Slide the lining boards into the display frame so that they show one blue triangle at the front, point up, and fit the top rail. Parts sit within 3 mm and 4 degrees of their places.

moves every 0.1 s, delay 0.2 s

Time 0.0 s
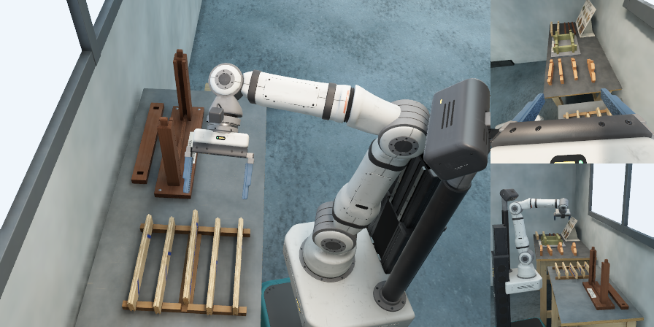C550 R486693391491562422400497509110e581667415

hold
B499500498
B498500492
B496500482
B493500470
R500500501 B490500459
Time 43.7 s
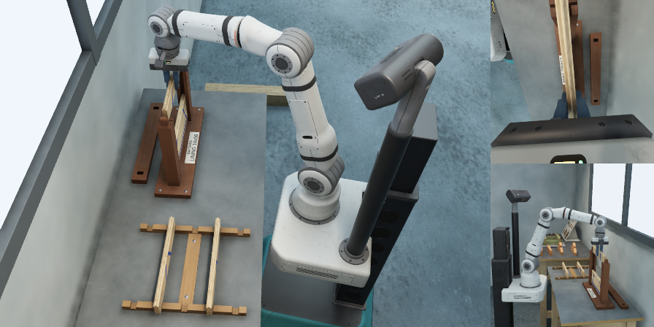C550 R446739527500600500400500504013e528671484

R500544500
R500550500
R500548500
R501540500
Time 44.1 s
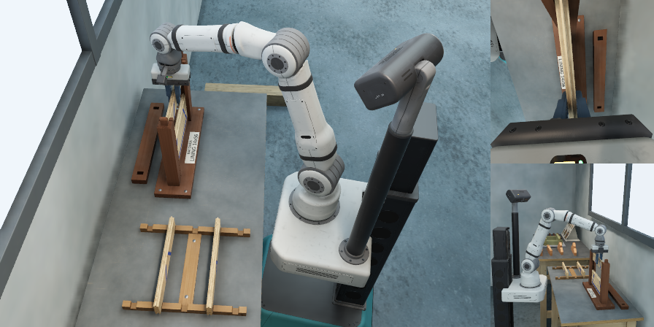C550 R445757527501600499400501504013e524673486

R500529500
R501519499
R500513499
R500506500
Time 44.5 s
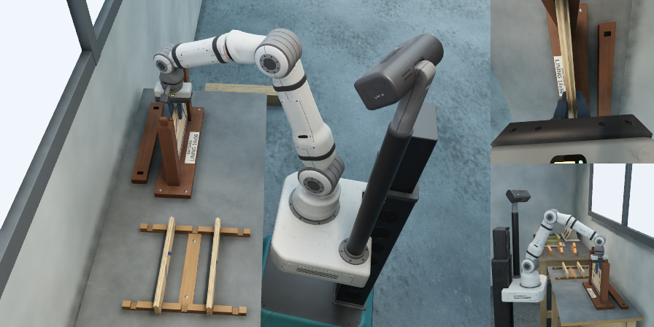C550 R446770527501600499400501504013e521674488

hold
hold
R500502500500500500528
hold
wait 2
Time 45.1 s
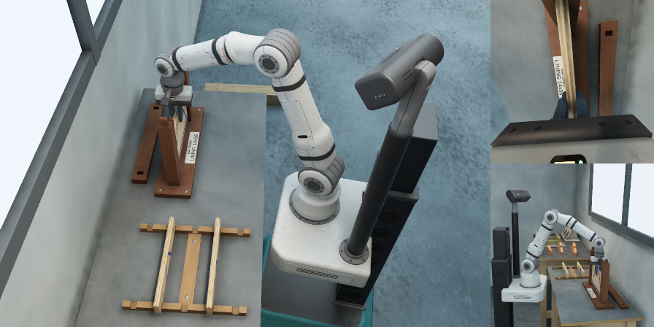C550 R446772527500600499400500504013e520675488

hold
hold
hold
hold
hold
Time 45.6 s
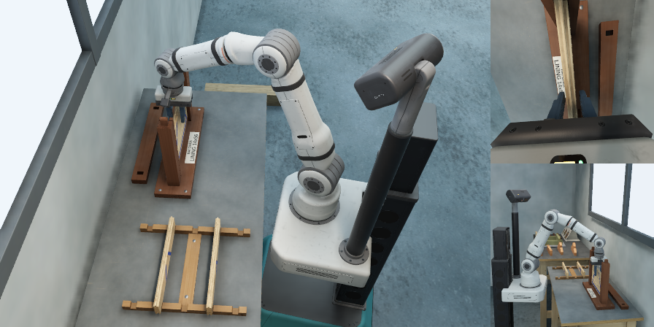C550 R446772527501600499400501504032e520675488

hold
R500495500
R500487500
R501475500
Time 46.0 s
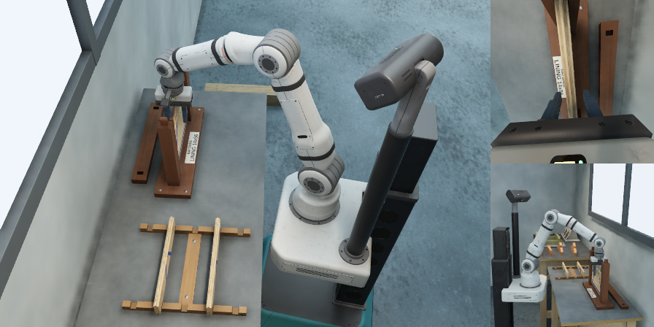C550 R446772527501600499400501504041e520675488

R502463500
R508461497501500502500
R517468491502500505500
R529479484505500509500
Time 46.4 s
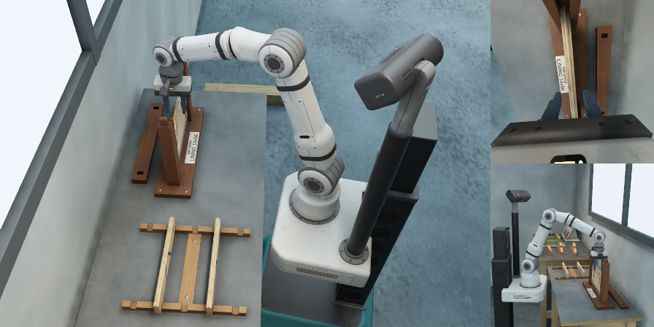C550 R446760527500600500400500504041e523673486

R539490478508500513500
R542497468509500518500
R537502458509500521500
R525505449506500522500
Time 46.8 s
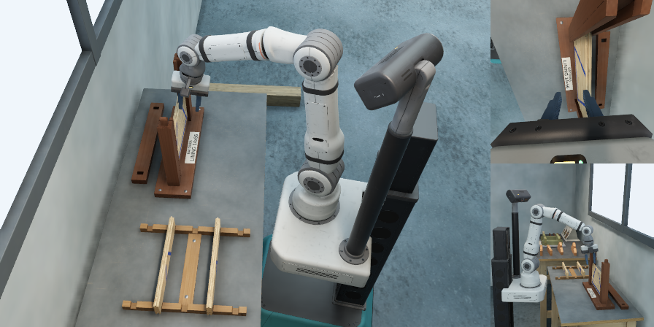C550 R460753519484598508401483504041e543666476

R511508442502499521500
R500510439498498518500
R495511436494497514500
R494512434490496509500
